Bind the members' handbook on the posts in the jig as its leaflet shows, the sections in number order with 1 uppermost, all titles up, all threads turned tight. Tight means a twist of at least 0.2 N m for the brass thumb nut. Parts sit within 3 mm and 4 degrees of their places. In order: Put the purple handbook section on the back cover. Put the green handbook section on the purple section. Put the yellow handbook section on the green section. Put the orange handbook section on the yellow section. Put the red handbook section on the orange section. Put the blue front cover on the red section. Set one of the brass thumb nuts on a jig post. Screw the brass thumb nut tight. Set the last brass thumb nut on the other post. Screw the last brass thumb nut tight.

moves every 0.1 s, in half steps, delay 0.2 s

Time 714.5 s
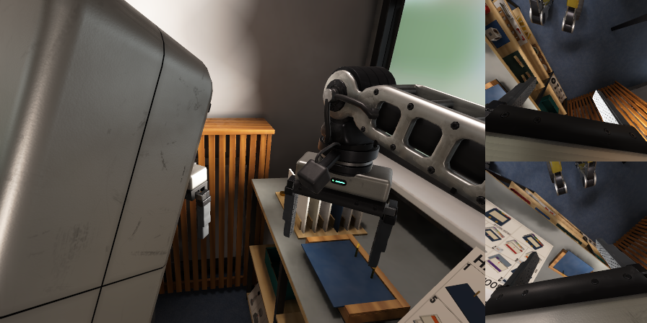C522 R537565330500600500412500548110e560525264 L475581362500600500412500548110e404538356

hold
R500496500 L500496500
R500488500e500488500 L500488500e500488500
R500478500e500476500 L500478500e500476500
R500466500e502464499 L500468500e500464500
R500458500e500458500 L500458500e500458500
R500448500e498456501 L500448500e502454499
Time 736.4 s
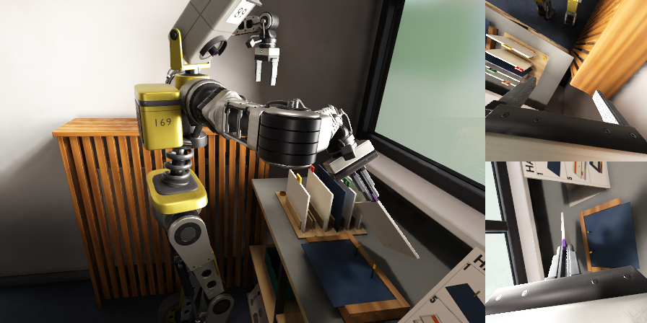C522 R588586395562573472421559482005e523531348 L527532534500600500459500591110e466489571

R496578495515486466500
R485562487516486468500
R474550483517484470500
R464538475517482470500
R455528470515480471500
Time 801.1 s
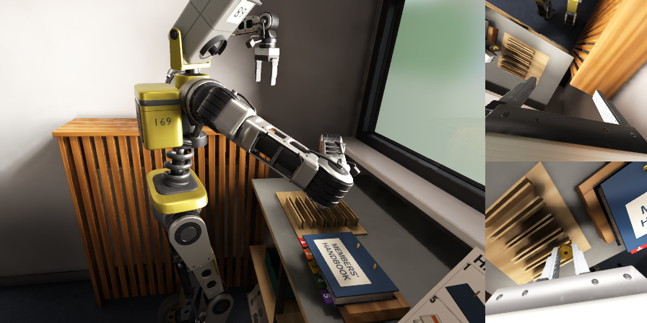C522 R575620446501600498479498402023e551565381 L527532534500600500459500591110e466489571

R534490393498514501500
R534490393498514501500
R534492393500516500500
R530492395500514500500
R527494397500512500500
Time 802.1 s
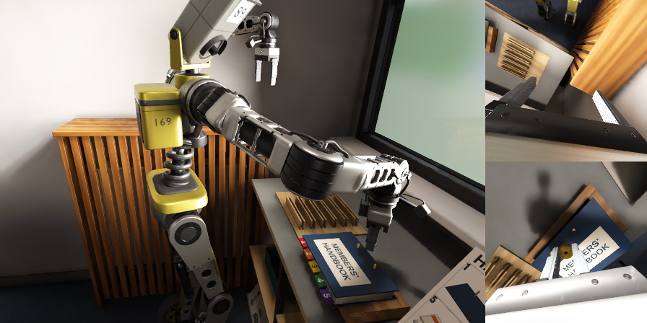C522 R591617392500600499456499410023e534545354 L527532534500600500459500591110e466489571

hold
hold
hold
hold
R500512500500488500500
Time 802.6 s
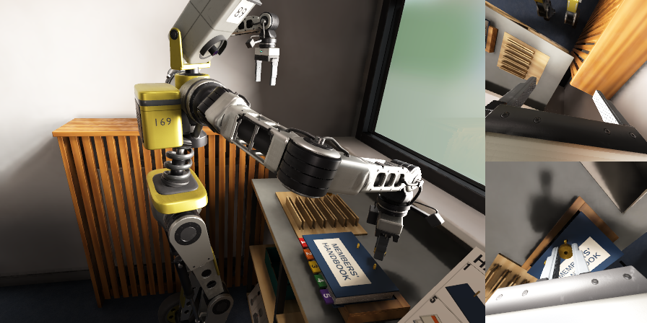C522 R593617386500600499455500411023e532543353 L527532534500600500459500591110e466489571

R499524498500476500500
R499530498500470500500
R500528500500466500500
R500522500500464500500
R500516500500462500500
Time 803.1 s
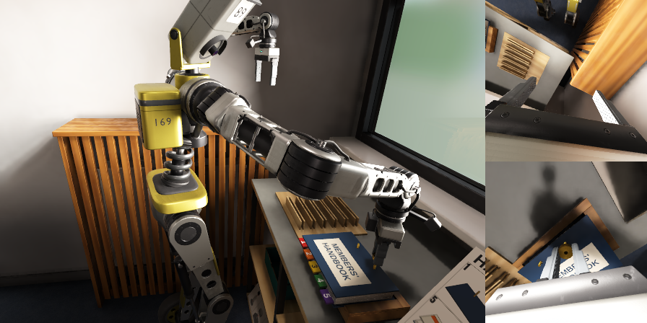C522 R593622386500600500471500404023e532545353 L527532534500600500459500591110e466489571

R500514500500464500500
R500514500500468500500
R500514500500476500500
R500518500500482500500
R499518498501490502500
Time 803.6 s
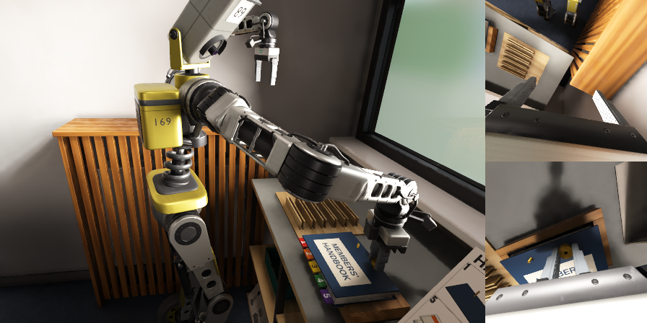C522 R593625386501600500504500400023e533546354 L526532534500600500459500591110e466489571

hold
R497518499
hold
hold
R497516499498506501500
R497510499498512501500
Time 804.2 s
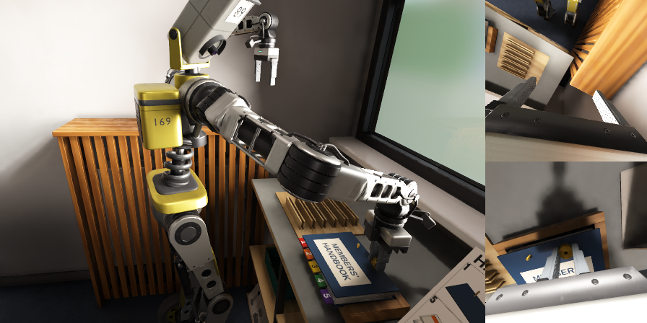C522 R593625386501600500509500400023e533546354 L526532534500600500459500591110e466489571

R497502499501522502500
R497492499501532502500
R498482501500538500500
R501474502500538500500
R500472500500538500500
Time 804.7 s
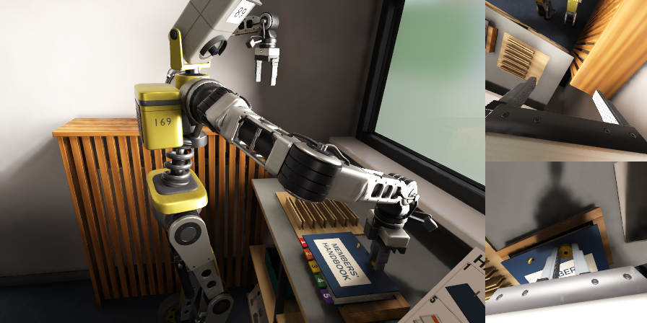C522 R593624386500600500491500400023e532545354 L527532534500600500459500591110e466489571

R500474500500538500500
R500478500500534500500
R500482500501526502500
R500490500501516502500
R500496500500506500500
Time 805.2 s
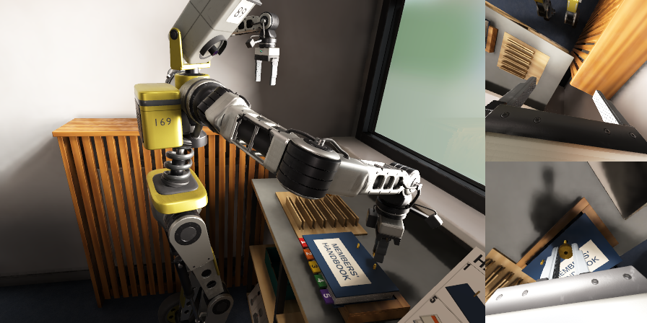C522 R593617386500600500459500409023e531543353 L527532534500600500459500591110e466489571

hold
hold
R500514500500488500500
R500526500500476500500
R500530500500470500500
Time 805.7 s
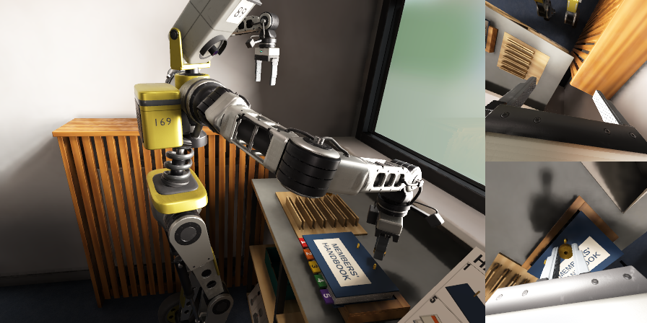C522 R593616386500600500455500411023e531543353 L527532534500600500459500591110e466489571

R500528500500466500500
R500522500500462500500
R500516500500462500500
R500514500500466500500e506500504
R500514500500468500500
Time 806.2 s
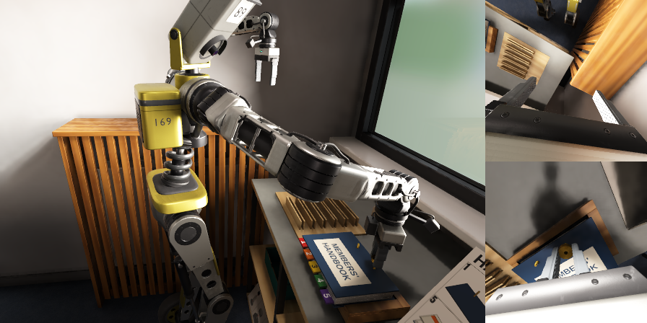C522 R593624386500600500485500401023e533546354 L527532534500600500459500591110e466489571

R500512500499474498500
R500518500500482500500
hold
hold
R499500498499500498500
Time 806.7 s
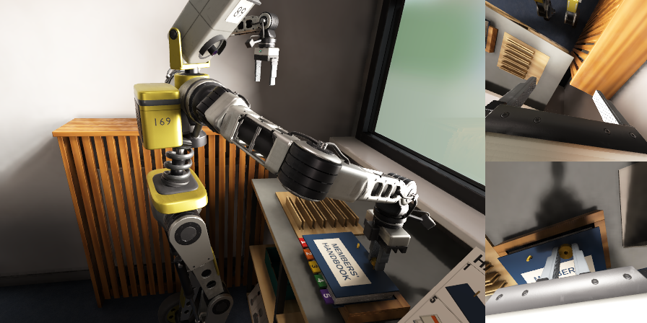C522 R593626386500600500508500400023e533547355 L526532534500600500459500591110e466489571

R501500497
R501500497500500500500
hold
hold
R501500497500500500522
hold
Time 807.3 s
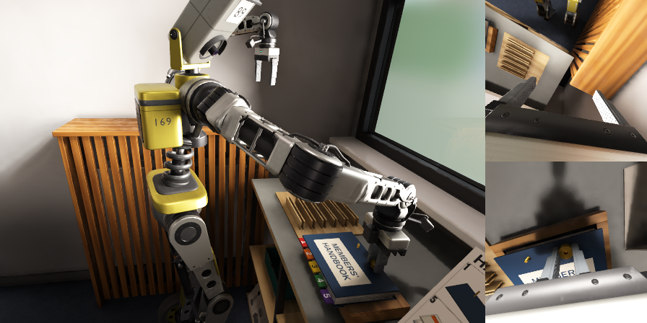C522 R593627387500600500509500400023e533547355 L527532534500600500459500591110e466489571

hold
hold
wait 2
R500498500500500500460
R500498500500500500460
R500498500500500500463
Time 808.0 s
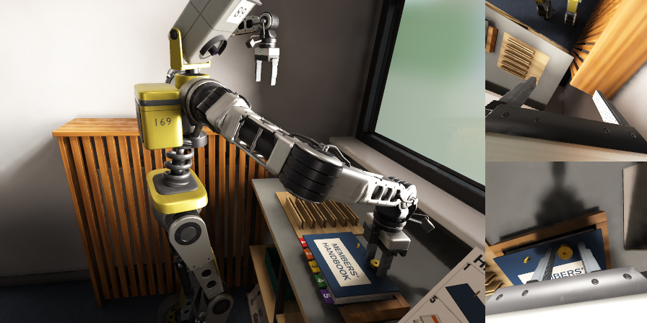C522 R593627386500600500509500400045e533546354 L527532534500600500459500591110e466489571

hold
hold
hold
R499498498498544501500
R499498498498588501500
R499498498500606500500
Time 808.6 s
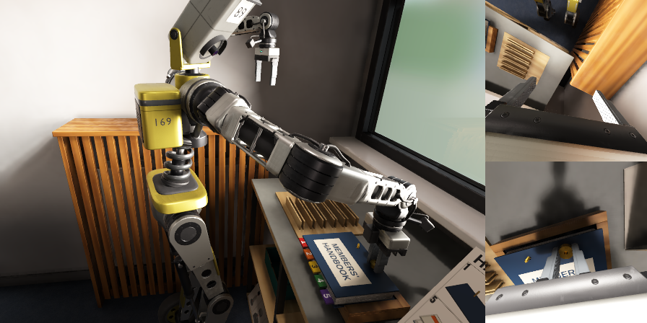C522 R593627387500600500506500400023e533546354 L527532534500600500459500591110e466489571

R500498496500608500500
R500498496498608501500
R500498496498608501500
R498498496500608500500
R498498496498608501500
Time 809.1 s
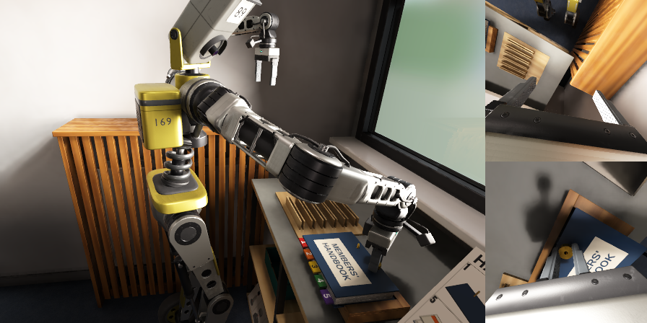C522 R593627387500600500421500439023e533547354 L527532534500600500459500591110e466489571

R498498496499608503500
R498498496500608500500
R497498495500608500500
R497498495501608502500
R498498496501610502500
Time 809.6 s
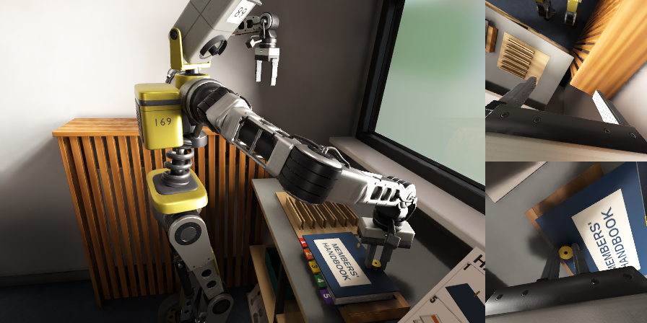C522 R593627387501600500403501523023e533547354 L527532534500600500459500591110e466489571

R498498496499610503500e503494501
R498498496501608502500
R498498496500608500500
R498498496501608502500
R496498497501608502500
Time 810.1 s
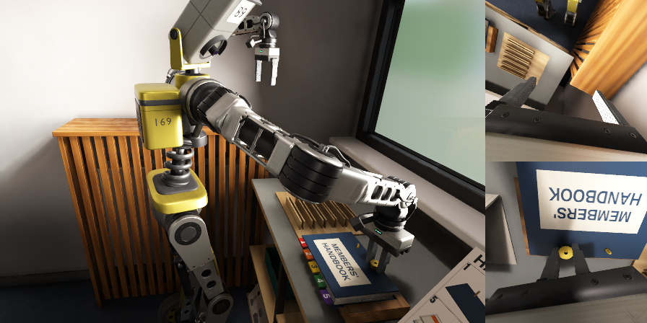C522 R593627387501600500476500597023e533547354 L527532534500600500459500591110e466489571

R496498497500608500500
R497498499500608500500
R499498498500608500500
R499498498500608500500
R499498498500608500500
